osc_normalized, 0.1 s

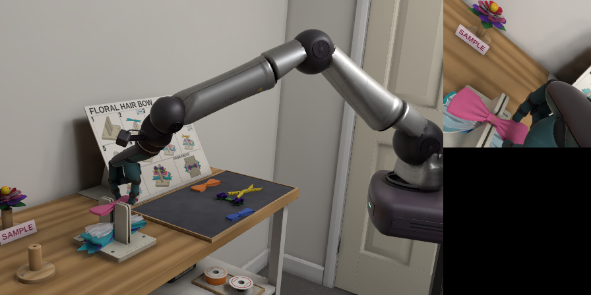R 706 269 107, 0 0 -100, 95 -32 0, 16, tips 15 25 124, 15 67 125, 7 45 63, -10 43 56, -22 42 51. Base. Camera 246 1155 489, 25 -94 -25, -96 -27 5

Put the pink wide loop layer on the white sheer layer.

[0.000, 0.001, -0.058, 0.000, 0.000, 0.000, 0.99, 0.000, 0.000, 0.000, 0.000, 0.000, 0.000, 0.000, 0.000, 0.000, 0.000, 0.000, 0.000, 0.000, 0.000, 0.000, 0.000, 0.000, 0.000]
